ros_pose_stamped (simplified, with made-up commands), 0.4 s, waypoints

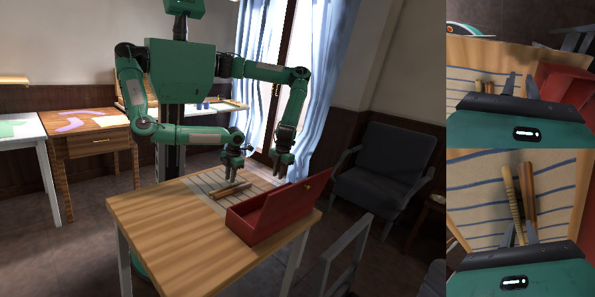R 487 136 67, 0 0 -100, 97 25 0, 24. L 555 351 93, 1 0 -100, 97 24 1, 24. Base. Camera 1326 -336 605, -83 42 -38, 41 91 9
right_pose: {position: {x: 0.4866, y: 0.1363, z: 0.0666}, orientation: {x: -0.613, y: -0.790, z: 0.001, w: 0.000}}
right_gripper: {position: 0.0239}
left_pose: {position: {x: 0.5549, y: 0.3508, z: 0.0926}, orientation: {x: 0.616, y: 0.788, z: 0.004, w: 0.001}}
left_gripper: {position: 0.0237}
base: {forward: 0.0000, left: 0.0000, turn_left: 0.000}

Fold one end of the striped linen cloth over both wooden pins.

right_pose: {position: {x: 0.5799, y: 0.0822, z: 0.0721}, orientation: {x: -0.613, y: -0.790, z: 0.001, w: 0.000}}
left_pose: {position: {x: 0.5588, y: 0.3306, z: 0.0778}, orientation: {x: 0.612, y: 0.791, z: 0.003, w: 0.001}}
